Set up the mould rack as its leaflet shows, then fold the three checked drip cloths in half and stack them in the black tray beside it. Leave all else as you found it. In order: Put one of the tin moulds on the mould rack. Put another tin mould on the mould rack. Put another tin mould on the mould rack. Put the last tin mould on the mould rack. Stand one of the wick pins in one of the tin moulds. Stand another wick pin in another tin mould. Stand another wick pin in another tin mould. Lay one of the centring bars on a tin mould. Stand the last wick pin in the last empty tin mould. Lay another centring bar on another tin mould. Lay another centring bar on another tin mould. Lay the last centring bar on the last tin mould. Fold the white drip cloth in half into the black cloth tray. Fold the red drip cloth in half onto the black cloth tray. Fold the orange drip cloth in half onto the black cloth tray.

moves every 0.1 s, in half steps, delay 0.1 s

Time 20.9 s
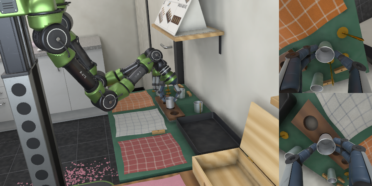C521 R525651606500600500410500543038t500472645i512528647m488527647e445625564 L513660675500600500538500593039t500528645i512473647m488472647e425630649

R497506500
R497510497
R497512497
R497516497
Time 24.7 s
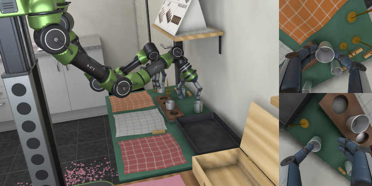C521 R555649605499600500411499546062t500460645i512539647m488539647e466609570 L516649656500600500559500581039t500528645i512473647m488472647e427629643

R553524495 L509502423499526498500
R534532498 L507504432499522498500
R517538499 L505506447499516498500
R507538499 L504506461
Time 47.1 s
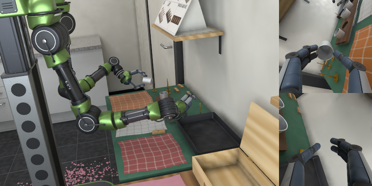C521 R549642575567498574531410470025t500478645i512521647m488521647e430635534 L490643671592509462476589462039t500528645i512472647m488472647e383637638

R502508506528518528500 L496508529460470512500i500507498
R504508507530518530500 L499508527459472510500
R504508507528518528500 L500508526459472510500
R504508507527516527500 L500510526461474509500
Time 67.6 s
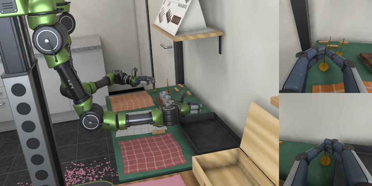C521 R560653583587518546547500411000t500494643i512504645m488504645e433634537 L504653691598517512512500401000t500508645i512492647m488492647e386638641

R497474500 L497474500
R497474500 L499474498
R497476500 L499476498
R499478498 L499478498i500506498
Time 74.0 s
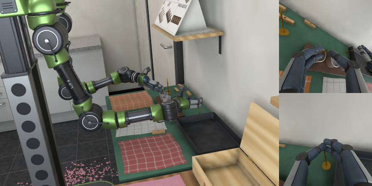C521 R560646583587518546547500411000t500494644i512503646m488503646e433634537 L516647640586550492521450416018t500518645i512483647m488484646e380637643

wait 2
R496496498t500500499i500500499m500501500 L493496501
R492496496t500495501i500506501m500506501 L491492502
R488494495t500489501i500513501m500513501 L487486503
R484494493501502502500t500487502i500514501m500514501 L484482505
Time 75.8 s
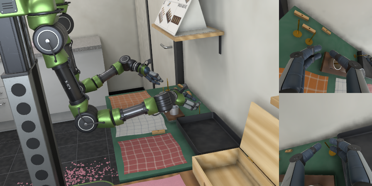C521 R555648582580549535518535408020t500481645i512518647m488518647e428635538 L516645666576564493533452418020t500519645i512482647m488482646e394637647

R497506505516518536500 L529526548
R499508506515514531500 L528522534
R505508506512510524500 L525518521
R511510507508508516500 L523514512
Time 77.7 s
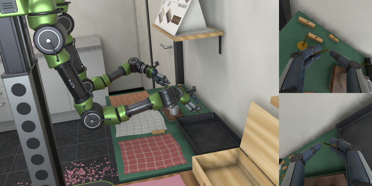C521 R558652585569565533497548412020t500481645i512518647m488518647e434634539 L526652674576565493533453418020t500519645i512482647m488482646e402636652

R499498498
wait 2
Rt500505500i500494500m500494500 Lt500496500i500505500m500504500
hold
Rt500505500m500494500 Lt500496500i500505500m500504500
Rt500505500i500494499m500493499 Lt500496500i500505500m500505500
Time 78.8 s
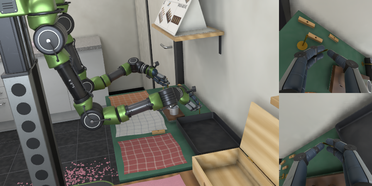C521 R558652585569565533497548412001t500490645i512508646m488508647e434634539 L526652674576565493533453418005t500512645i512490647m488490646e402636652

Rt500501500i500499500m500499500 Lt500496500i500505500m500505500
Rt500503499i500498499m500498499 Lt500496500m500504500
Lt500499499i500502499m500501499
Rt500504499i500496499m500497499 Lt500498499i500503498m500501499
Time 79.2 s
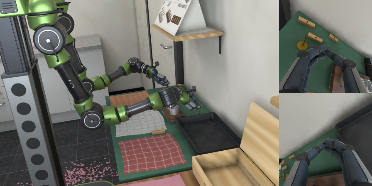C521 R558652585569565533497548412000t500492646i512507647m488505646e434634539 L526652674576565493533453418000t500508646i512494647m488495647e402636652

Rt500503499 Lt500496498i500505498m500502499
Lt500496499
Li500504499
hold
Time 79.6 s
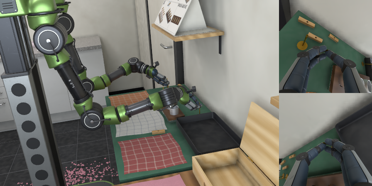C521 R558652585569565533497548412000t500493645i512507647m488504646e434634539 L526652674576565493533453418000t500507645i512494647m488496646e402636652

hold
R497494500 L499494498
R497488500 L499488498
R497482500 L499482498
R499478498 L497478500
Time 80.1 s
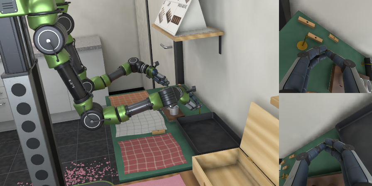C521 R558651585569565533497548412000t500493645i512507647m488504646e434634539 L526651674576565493533453418000t500507645i512494647m488496646e402636652

R499478498 L497476500
R499480498 L497480500
R499486498 L499486498
hold
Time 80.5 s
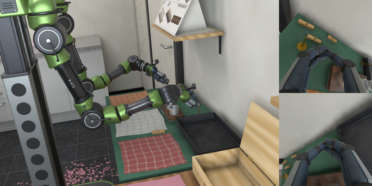C521 R558648585569565533497548412000t500493645i512507647m488504646e434634539 L526648674576565493533453418000t500507645i512494647m488496646e403636652

hold
hold
R494490499 L499484496
R490480500 L500470490
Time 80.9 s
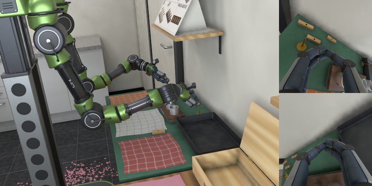C521 R558648585569565533497548412000t500493645i512507647m488504646e434634539 L526648674576565493533453418000t500507645i512494647m488496646e403636652

R483470501 L502452480t500498499i500505498
R478462502i500495498 L502444470500502500500
R473458502 L503442453
R466454502499500498500 L503448438500504500500
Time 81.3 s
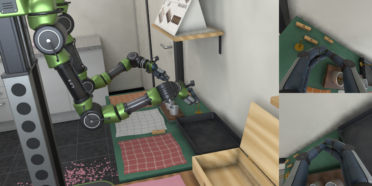C521 R555643585569565533497548412000t500493645i512507647m488504646e433634539 L526641671576565493533453418000t500507645i512494647m488496646e404636652

R457456504499498498500 L504460422500506500500
R450460505499496498500 L505472411500506500500
R444466507500494500500 L504480404500508500500
R441472510 L503486399499508498500
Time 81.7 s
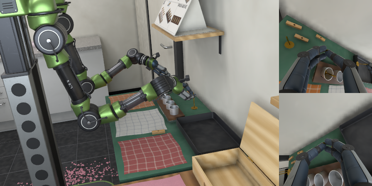C521 R549637586569565533498547412000t500493645i512506647m488504646e428635539 L527635659575565491531453417000t500507645i512494647m488496646e404636650

R438480509500496500500 L500488399499508498500
R438484509500496500500 L498490403499506498500
R441490510 L491492410500506500500
R445492509 L484494417
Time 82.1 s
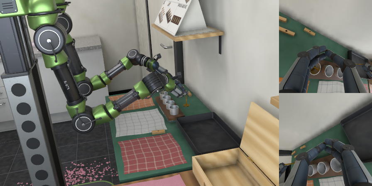C521 R539634587568565534500547412000t500493645i512506647m488504646e421637538 L528633643575565488528453416000t500507645i512494647m488496646e402637647

R447496507500498500500 L475496425500504500500
R451498506 L468498433
R455500505 L468502441
R461500506 L467502447
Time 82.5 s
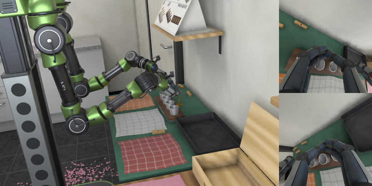C521 R531633588568565535501547412000t500493645i512506647m488504646e414637537 L524633631575565487526453416000t500507645i512494647m488496646e398637645

R468500505 L470502457
R475500505 L476500468
R484500503 L484500480
hold
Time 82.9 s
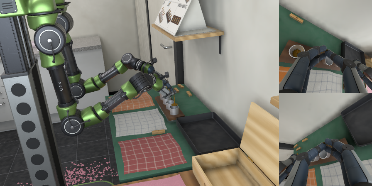C521 R526633589568565535501547412000t500493645i512506647m488504646e410638536 L520633624575565487526453416000t500507645i512494647m488496646e394637644

hold
hold
hold
R497504500 L499504498
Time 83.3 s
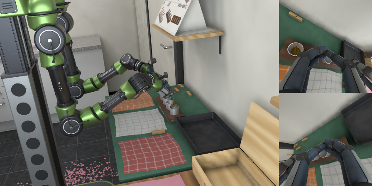C521 R526634589568565535501547412000t500493645i512506647m488504646e410638536 L520633623575565487526453416000t500507645i512494647m488496646e393638644

R499510498 L499510498
R499518498 L497520500
R499524498 L497526500
R497530500 L497532500
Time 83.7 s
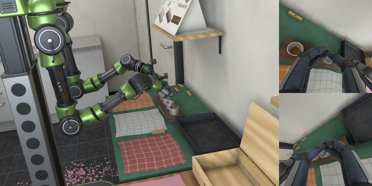C521 R526635589568565535501547412000t500493645i512506647m488504646e409638536 L520635623575565487526453416000t500507645i512494647m488496646e392638644

R497534500 L497534500
R497536500 L497536500
R496536498 L498536501
R497534500 L498534501
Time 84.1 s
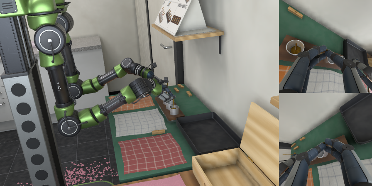C521 R526641589568565535501547412000t500493645i512506647m488504646e407638535 L519641623575565487526453416000t500507645i512494647m488496646e390638644

R497532500 L497532500
R499526498 L497528500
R497520500 L499520498
R499512498 L499512498
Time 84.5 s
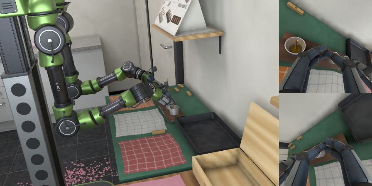C521 R526646589568565535501547412000t500493645i512506647m488504646e406638535 L519646623575565487526453416000t500507645i512494647m488496646e389638644

hold
hold
hold
hold
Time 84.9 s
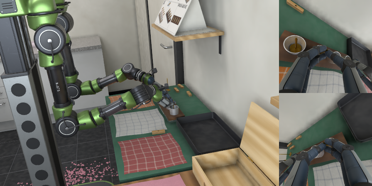C521 R526647589568565535501547412000t500493645i512506647m488504646e406638535 L520648623575565487526453416000t500507645i512494647m488496646e389638644

Rt500501500i500498499m500499500 Lt500499500i500503499
Rt500501500i500499500m500499500 Lt500501500i500501500m500501500
Rt500498500i500502500m500502500 Lt500502500i500498500m500498500
Rt500497500i500503500m500503500 Lt500503500i500497500m500497500
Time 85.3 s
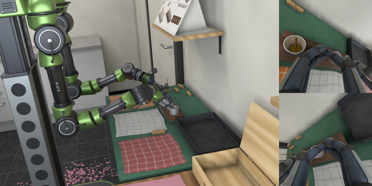C521 R526647589568565535501547412000t500492646i512507647m488504646e406638535 L520648623575565487526453416000t500508645i512494648m488496646e389638644

Rt500496500i500504500m500505500 Lt500504500i500496500m500495500
Rt500492500i500508500m500509500 Lt500508500i500491499m500491500
Rt500490500i500510500m500512501 Lt500509500i500489499m500488501
Rm500510500 Li500491499
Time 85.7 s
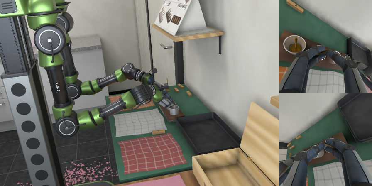C521 R526647589568565535501547412007t500487646i512512647m488510646e406638535 L520647623575565487526453416008t500514645i512488647m488490646e389638644

Rm500507500 Li500495500
hold
hold
Lm500499500
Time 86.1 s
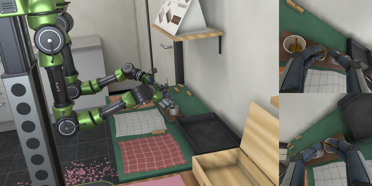C521 R526647589568565535501547412021t500480646i512519647m488518646e406638535 L520647623575565487526453416021t500519645i512481647m488482647e389638644

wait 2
R497496500 L496494501
R494492499 L491488502
R492490496 L487480503
R489486496 L484472505
R489486493 L483462511
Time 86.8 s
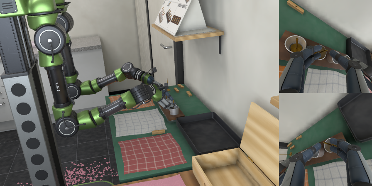C521 R525646589568565535501547412021t500480646i512519647m488518646e405638535 L518646623575565487526453416021t500519645i512481647m488482647e388638644

R486482493500500503500 L484454518
R486482489498498504500 L487448531
R483482486495498507500 L490450544500498500500
R480486482494496508500 L494460565500496500500
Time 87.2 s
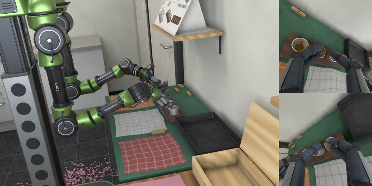C521 R523644587567566535501547412021t500480646i512519647m488518646e405638535 L516639627575565487526453416021t500519645i512481647m488482647e388638644

R477486478490496510500 L495472579
R474490472489494514500 L497488591500494500500
R472494466486494517500 L496498599
R472500463484494521500 L495504602500494500500
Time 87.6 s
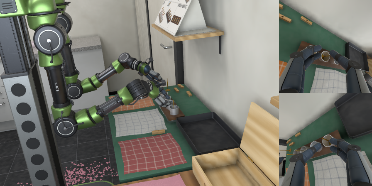C521 R520642584562572533500542409021t500480646i512519647m488518646e405638535 L516635639575565488528453416021t500519645i512481647m488482647e390638645

R471504462482494522500 L497506603500494500500
R474508459482492522500 L497508603500492500500
R477512459482492522500 L498508605
R479518458481492524500 L500514604502494499500
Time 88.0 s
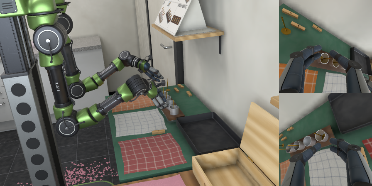C521 R515643577551581528499533406021t500480646i512519647m488518646e408638536 L515636656575565490531452418021t500519645i512481647m488481647e393637646

R480524460481492524500 L501516602502494499500
R480526460481492524500 L507526597
R481528458481492524500 L512534594
R481528458482492525500 L517542587
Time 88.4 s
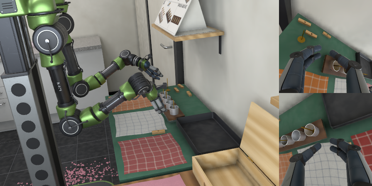C521 R512647571539589521500523403021t500480646i512519647m488518646e412637536 L516639672576565492532452418021t500519645i512481647m488481647e398637650

R483530457482492525500 L521546579
R484530459482492522500 L523546566
R483530460482492522500 L525540552
R484528461482492522500 L523532535
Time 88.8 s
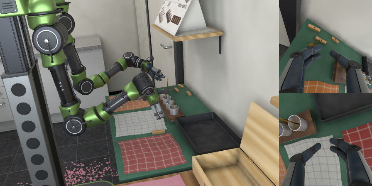C521 R509653564526596514502513401021t500480646i512519647m488518646e417637536 L520646685576565493533452418021t500519645i512481647m488481647e403636655

R484528461482492522500 L522524521
R485524466485492520500 L520518509
R486520470487494516500 L520514502
R488518476490496513500 L517510499
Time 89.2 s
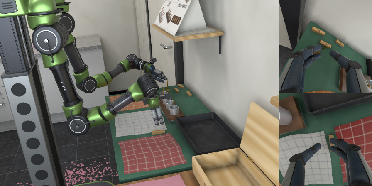C521 R507657558514599506506505400021t500480646i512519647m488518646e421637536 L524651689576565493533452418021t500519645i512481647m488481647e406635657

R492514481490496510500 L513508497
R494508487
hold
R497500497498500501500
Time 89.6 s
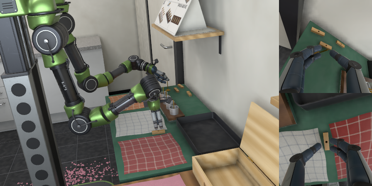C521 R506659555509600501508500400021t500480646i512519647m488518646e422637536 L526652688576565493533453418021t500519645i512481647m488481647e407635657

hold
hold
R497504500t500498499i500502499m500502500
R499508498
R499514498t500498500 L499498498
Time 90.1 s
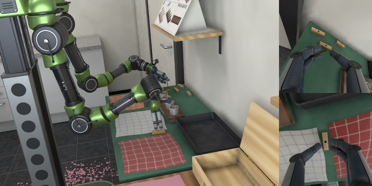C521 R505660555508600501507500400023t500479645i512520646m488519646e422637536 L526652688576565493533453418021t500519645i512481647m488481647e407635657

R499516498
R499520498
R497522500
R497524500
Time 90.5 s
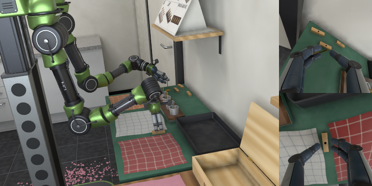C521 R505663555508600501507500400025t500478646i512521646m488520646e421637536 L526652688576565493533453418021t500519645i512481647m488481647e407635657

R499522498
R499518498
R499514498
hold
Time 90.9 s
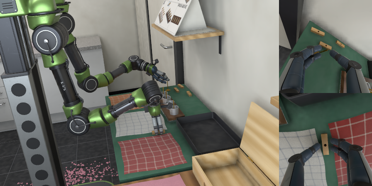C521 R505667554508600501507500400025t500478646i512521646m488520646e420637536 L526652688576565493533453418021t500519645i512481647m488481647e407635657

hold
hold
L499500498t500495500i500505500m500505500
hold
Rt500501500 Li500505500m500505500
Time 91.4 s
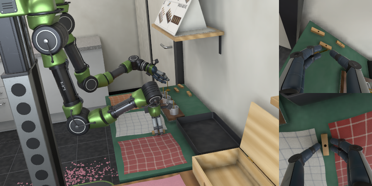C521 R505667555509600501507500400025t500478646i512521646m488520646e420637536 L526652688576565493533453418017t500517645i512483647m488483647e407635657

Lt500495500i500505500m500505500
Rm500500501 Lt500495500i500505500m500505500
Lt500495500i500505500m500505500
Lt500495500i500505500m500506500
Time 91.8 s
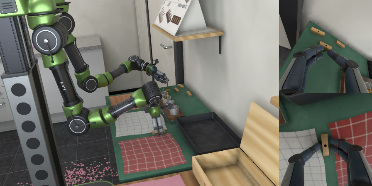C521 R505667555508600501507500400025t500478646i512521646m488520646e420637536 L526652688576565493533453418006t500512645i512489647m488489647e407635657

Lt500495500i500505500m500506500
Lt500497500i500503500m500503500
Lt500497499i500503499m500503499
Rm500501500
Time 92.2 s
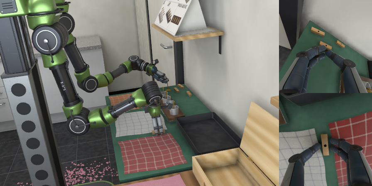C521 R505667554508600501507500400025t500478646i512521646m488520647e420637536 L526652688576565493533453418000t500508646i512492647m488494647e407635657

Lt500496498i500504498m500503498
Lm500502499
Lt500497499
L499496498i500504499
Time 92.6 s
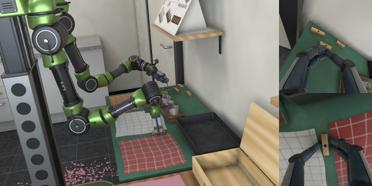C521 R505667555508600501507500400025t500478646i512521646m488520646e420637536 L526652688576565493533453418000t500506645i512493647m488496646e407635657

L499492498
L499486498
L499474496
L500464490
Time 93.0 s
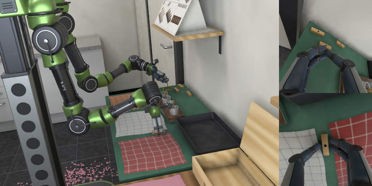C521 R505667555508600501507500400025t500478646i512521646m488520646e420637536 L526651688576565493533453418000t500506645i512493647m488496646e408635657

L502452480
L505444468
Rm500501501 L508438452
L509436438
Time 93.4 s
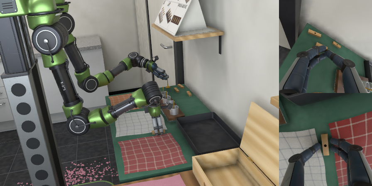C521 R505667555508600501507500400025t500478646i512521646m488521646e420637536 L526644685576565493533453418000t500506645i512493647m488496646e408635657

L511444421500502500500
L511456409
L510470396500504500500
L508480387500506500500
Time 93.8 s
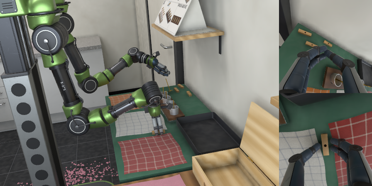C521 R505667555508600501507500400025t500478646i512521646m488520647e420637536 L528636673576565493533453418000t500506645i512495646m488496646e407635653

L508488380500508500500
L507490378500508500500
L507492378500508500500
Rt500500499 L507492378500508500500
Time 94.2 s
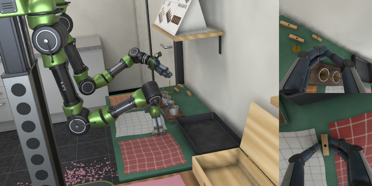C521 R505667555508600501507500400025t500478646i512521646m488520647e420637536 L530634654575565490530453417000t500506645i512495646m488496646e406636649

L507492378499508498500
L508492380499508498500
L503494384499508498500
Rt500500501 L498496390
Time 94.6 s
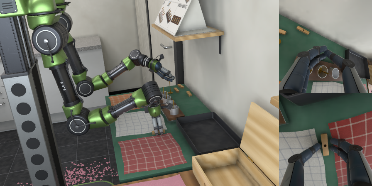C521 R506667554508600500507500400025t500479645i512521646m488520647e420637536 L532633634575565487526453416000t500506645i512495646m488496646e406636646

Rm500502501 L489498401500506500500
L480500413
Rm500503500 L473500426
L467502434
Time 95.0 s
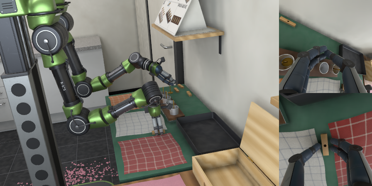C521 R506667554508600501507500400024t500479645i512521646m488520647e420637536 L530633619574565485524453415000t500506645i512495646m488496646e404636644

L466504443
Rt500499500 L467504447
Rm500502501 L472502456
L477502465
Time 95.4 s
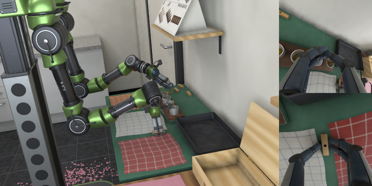C521 R505667554508600501507500400025t500479645i512521646m488521646e420637536 L525633609574565485524453415000t500506645i512495646m488496646e400637643

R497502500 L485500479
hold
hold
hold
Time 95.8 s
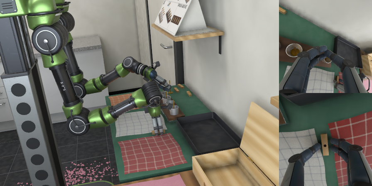C521 R505667554509600501507500400025t500479645i512521646m488521646e420637536 L523634606574565485524453415000t500506645i512495646m488496646e398637643

Rm500501501 L495500517i500501499
L496500537500498500500t500502500i500498500m500498500
L495500563t500509500i500491500m500491500
L496500583500494500500t500513501i500487501m500487501
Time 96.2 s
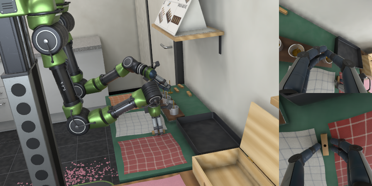C521 R505667554509600501507500400025t500478645i512521646m488521646e420637536 L523634610574565485524453415000t500508645i512493646m488494646e397637643

L494502600499494498500t500512501m500488501
L495502610499492498500i500492500
L493502617t500503500
L494502619500492500500
